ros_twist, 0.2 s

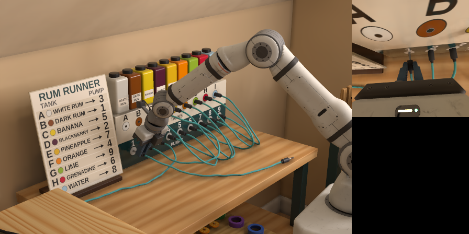R 743 151 65, 49 -5 -87, -11 -99 0, 14. Base. Camera -349 1429 799, 56 -76 -34, -80 -59 -1

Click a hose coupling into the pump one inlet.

twist: {linear: {x: 0.056, y: -0.005, z: 0.002}, angular: {x: 0.00, y: 0.00, z: 0.00}}
gripper: {position: 0.000}
cmd_vel: {linear: {x: 0.000, y: 0.000}, angular: {z: 0.00}}
